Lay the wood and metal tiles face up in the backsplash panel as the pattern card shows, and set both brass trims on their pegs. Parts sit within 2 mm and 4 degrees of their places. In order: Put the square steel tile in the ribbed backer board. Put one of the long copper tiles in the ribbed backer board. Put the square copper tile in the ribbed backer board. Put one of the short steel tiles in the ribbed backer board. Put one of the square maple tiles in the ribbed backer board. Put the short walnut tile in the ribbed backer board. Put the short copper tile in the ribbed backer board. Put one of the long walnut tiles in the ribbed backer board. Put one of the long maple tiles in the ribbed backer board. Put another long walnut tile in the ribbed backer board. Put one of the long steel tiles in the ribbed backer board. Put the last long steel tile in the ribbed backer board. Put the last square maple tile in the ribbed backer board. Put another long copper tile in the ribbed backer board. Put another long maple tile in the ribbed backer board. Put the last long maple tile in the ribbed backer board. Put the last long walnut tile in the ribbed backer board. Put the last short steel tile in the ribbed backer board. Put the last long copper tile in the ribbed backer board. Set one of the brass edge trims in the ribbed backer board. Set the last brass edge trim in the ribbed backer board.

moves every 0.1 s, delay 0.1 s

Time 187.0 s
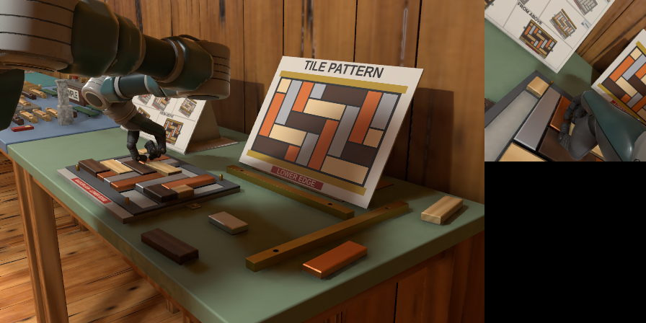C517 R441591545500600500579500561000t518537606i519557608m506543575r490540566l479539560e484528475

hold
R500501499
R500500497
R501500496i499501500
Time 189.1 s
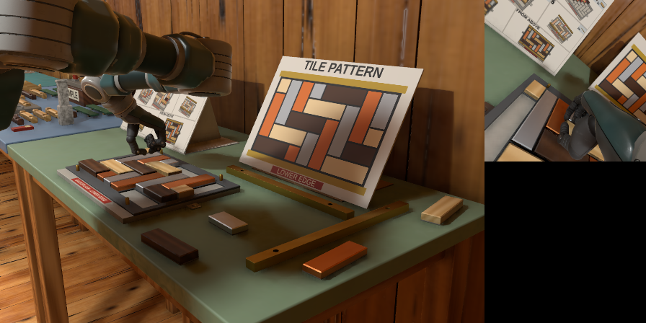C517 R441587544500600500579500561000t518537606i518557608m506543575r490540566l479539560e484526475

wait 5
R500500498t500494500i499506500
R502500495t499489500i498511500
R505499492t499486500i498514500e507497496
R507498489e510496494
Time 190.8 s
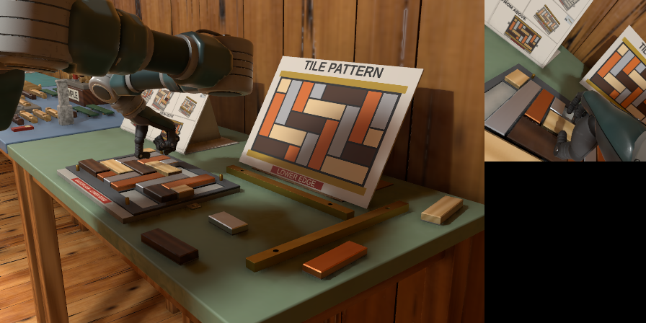C517 R450585534500600500579500561021t517522606i517573608m506543575r490540566l479539560e495525467

R504499493
R502500495
R501500497
hold
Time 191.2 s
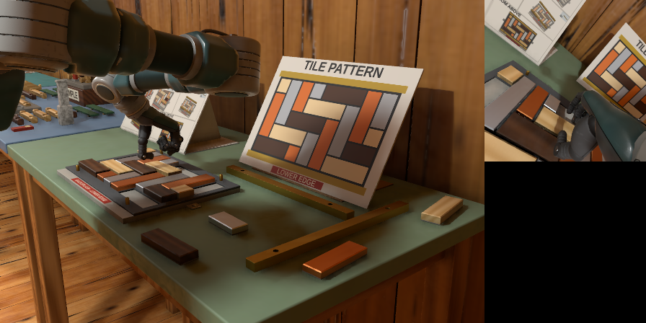C517 R452585531500600500579500561021t517522606i517573608m506543575r490540566l479539560e497525465

R499499499
hold
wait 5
R499495499e501494501
R499490499
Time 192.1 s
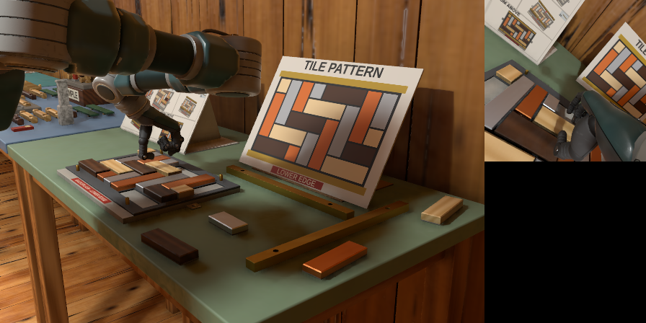C517 R452585531500600500579500561021t517522606i517573608m506543575r490540566l479539560e497524465

R499484500
R498483500
R498485500
R498489500
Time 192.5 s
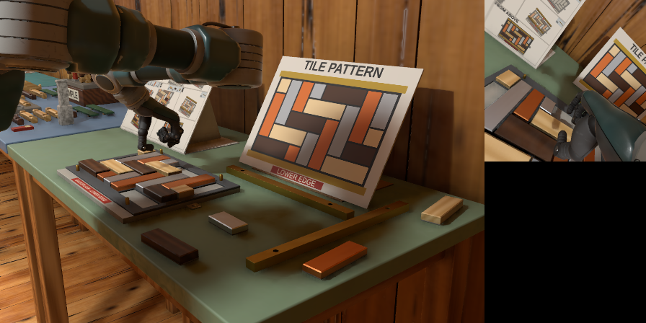C517 R452578531500600500579500561021t517522606i517573608m506543575r490540566l479539560e498521465

hold
R499498499
hold
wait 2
Rt513507503i500507503m500500505r500500501
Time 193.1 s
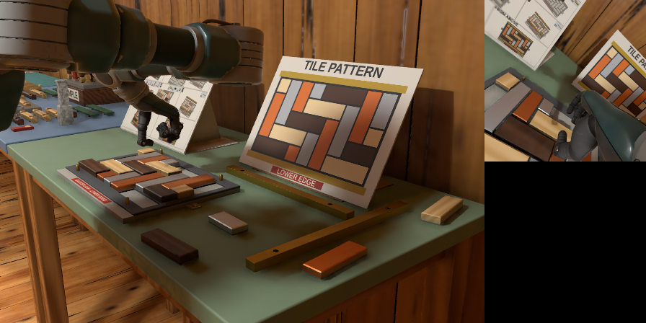C517 R452577531500600500579500561021t517522606i517573608m506543575r490540566l479539560e498520465

Rt537525501i501528509m499511531r499500517l500499506
Rt548544490i505553501m498554550r496527548l496507529
Rt536558475i507555490m498597528r493579545l487541543
Rt507558466i508535486m500596493r493598514l479575523
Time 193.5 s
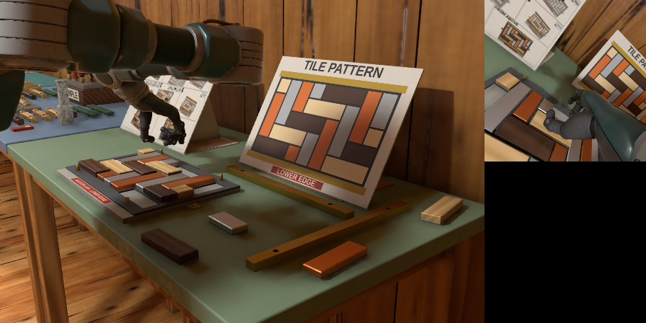C517 R452577531500600500579500561032t568563600i520625611m504596627r487568616l475548591e498520465

Rt490541473i506516489r496575483l485573495
Rt494518484i504506495m501511492r500524488l495534489
Rt495503499i502499501m500492507r500503497l500509494
Rt496492512i502488510m500449522r502472516l501493505
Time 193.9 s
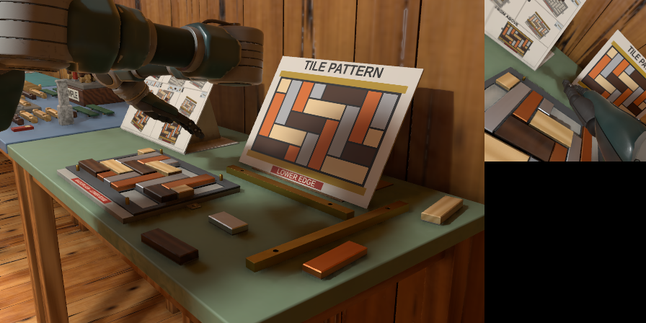C517 R452577531500600500579500561026t563601573i527640601m504645609r483637605l459615593e498520465

Rt486485519i502481515m500405497r505422507l507460512
Rt477481517i502475516m501408455r507404467l516426490
Rt477485510m502446442r505434441l516434461
Rt484493503r502478452l515468455
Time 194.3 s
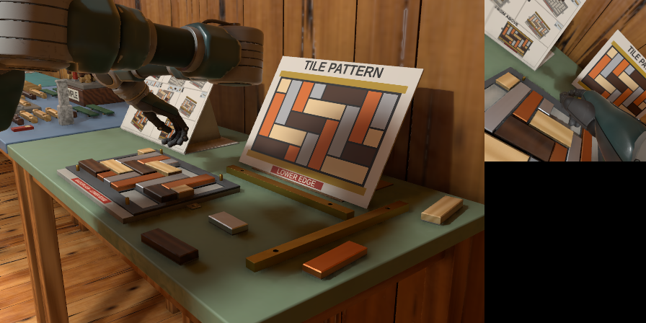C517 R452577531500600500579500561000t539582594i529614620m506541580r490537581l474542584e498520465

Rt495496501i500496502m500499488l505496471
Rt499498500m500500493r500500495l501500492
R498499499t500498500m500501495r500501496l500500496
R493499495501500499500l500500498
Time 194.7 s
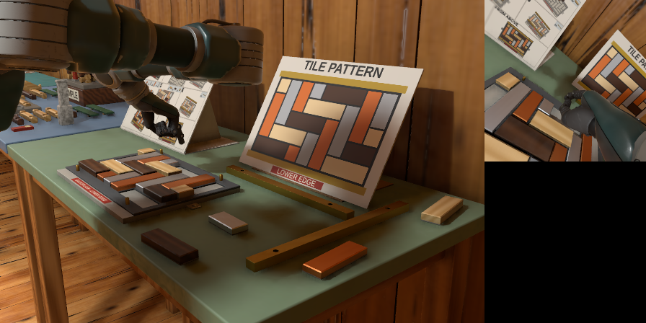C517 R452577531500600500579500561000t533579595i529610622m505540565r490537561l478537557e498520465

R487499489502500498500
R479500482503500495500
R475502478504500494500e489503510
R475508479504500493500e487506511
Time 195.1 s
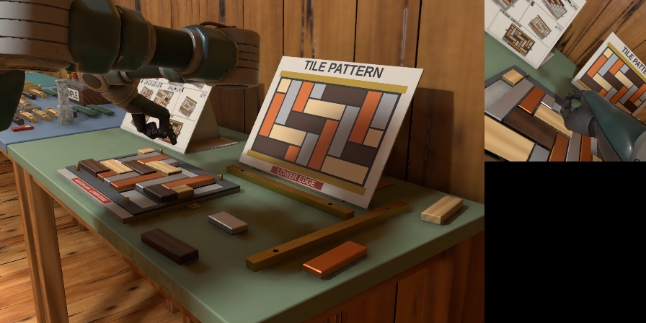C517 R445577525506600504579493561000t533578595i529610622m505540564r490537559l478537555e495521468

R481514483504500494500e487504511
R488517490503500495500e490501509
R495514495502500497500e492498507
R498509499e497498503
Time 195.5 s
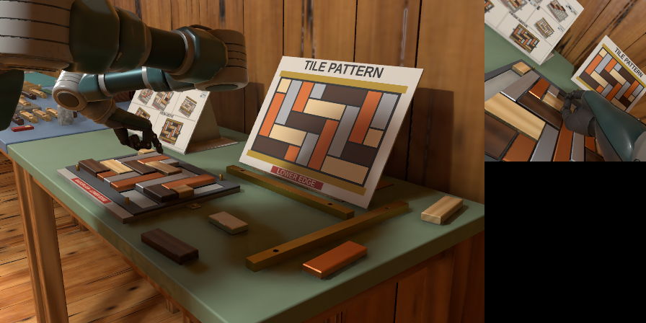C517 R440583520512599509578485560000t533578595i529610622m505540564r490537559l478537555e491522472

R499506499
R499505500
R498507499
R498508500
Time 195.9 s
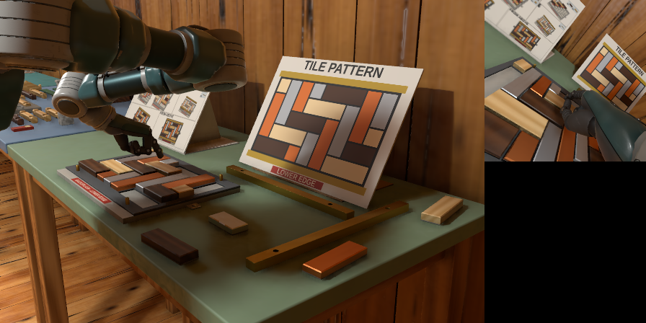C517 R440586520512599509578485560000t533578595i529610622m505540564r490537559l478537555e490523472

R498508500
R499506500
R499504499
R499502499
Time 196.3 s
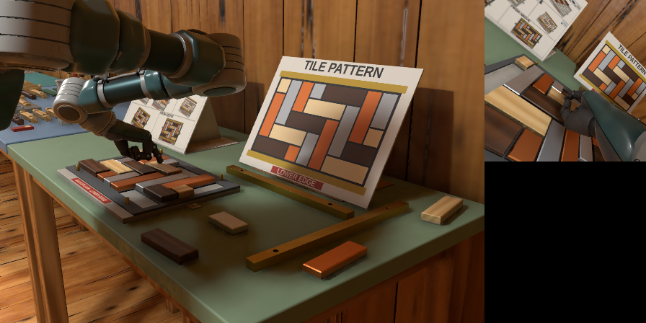C517 R440588520512599509578485560000t533578595i529610622m505540564r490537559l478537555e490525471

hold
hold
R499500500
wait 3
R498501499
R498502499
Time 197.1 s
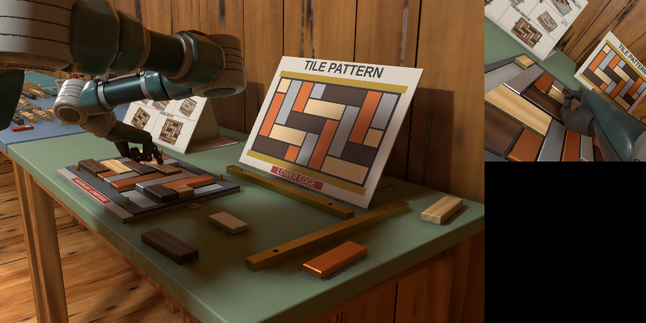C517 R440589520512599509578485560000t533578595i529610622m505540564r490537559l478537555e490525471

R499503500
R499503500i500501499
R499503500
R499503499i500499500
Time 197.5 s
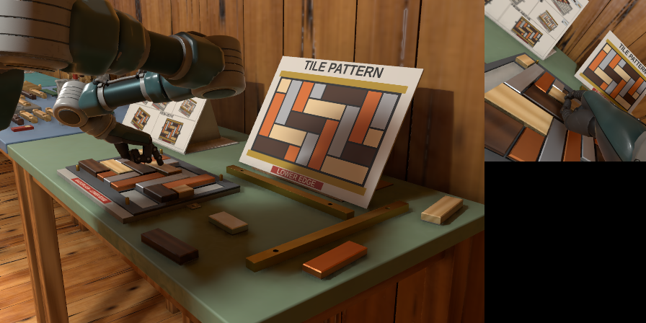C517 R440590520512599509578485560000t533578595i529611621m505540564r490537559l478537555e490526471

hold
R500502498500500500500
R501502497
R501502496
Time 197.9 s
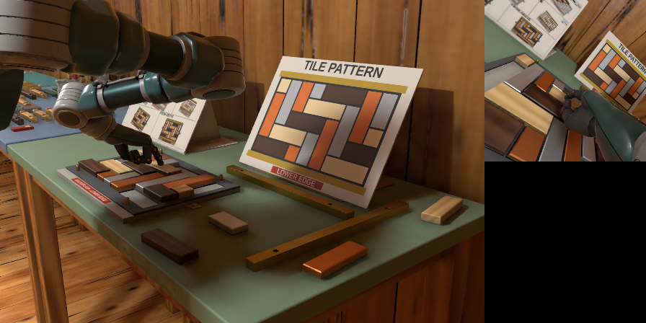C517 R440590520513599510578484560000t533578595i530611621m505540564r490537559l478537555e490526471

R501502495i499497501
R501502495i498497501
R501502496
R500502496i497496502
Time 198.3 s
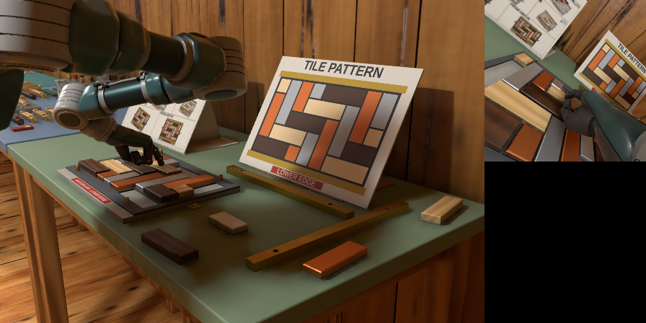C517 R441590519513599510578484560000t533578595i530612620m505540564r490537559l478537555e491526470

R500503497
hold
Ri497494503
hold
Ri497493503
Ri497495502
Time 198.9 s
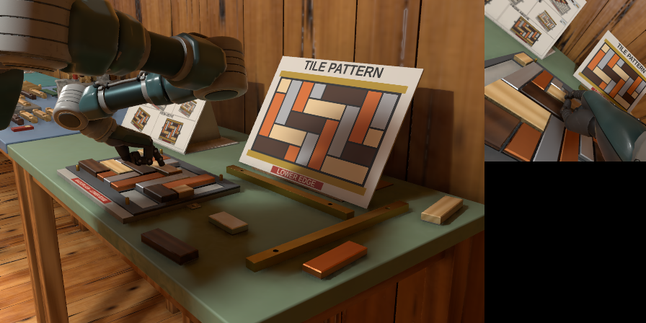C517 R441590518513599511578483560000t533578595i530612621m505540564r490537559l478537555e491526470

R499499500500500500500
R500493500498500501500i496494502
R502486501497501502500
R509479509496501505500i499496501
R516476519495500506500i502502499
